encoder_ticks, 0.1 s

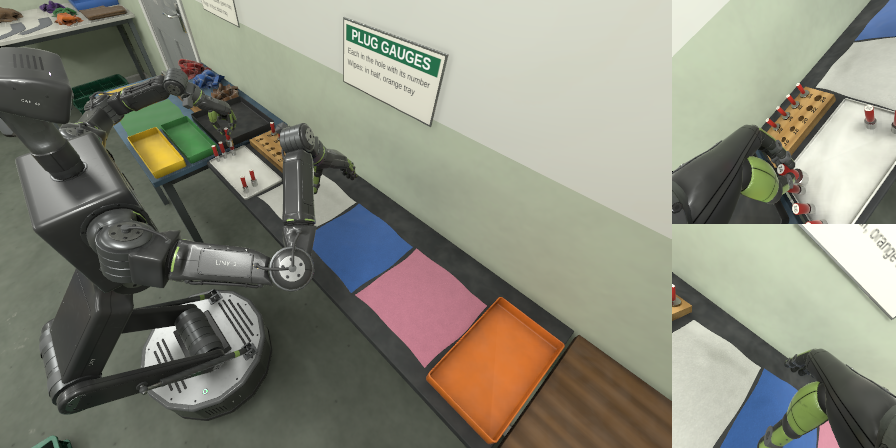R joints 70 40 -46 102 -130 97 -138, 555 -212 178, 0 0 -100, 100 0 0, 96, tips 15 -12 123, 21 106 124, 4 106 125, -13 107 122, -28 104 102. L joints 58 70 -44 117 73 -75 24, 464 294 140, -1 0 -100, -95 31 0, 5, tips 15 -36 124, 24 -53 125, 6 -59 125, -10 -42 56, -22 -42 51. Torso joints 338. Base. Camera 123 -766 794, 41 51 -75, 77 -64 -1
2840,2506,1525,3206,574,3147,481,96,15,-12,123,21,106,124,4,106,125,-13,107,122,-28,104,102,2711,2845,1546,3382,2875,1196,2325,5,15,-36,124,24,-53,125,6,-59,125,-10,-42,56,-22,-42,51,338,0,0,2048

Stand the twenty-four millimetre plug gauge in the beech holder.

2838,2507,1525,3206,574,3145,481,96,15,-12,123,21,106,124,4,106,125,-13,107,122,-28,104,102,2777,2779,1529,3353,2866,1137,2334,0,17,-51,119,22,-46,122,6,-50,121,-10,-42,57,-21,-41,51,339,0,0,2048
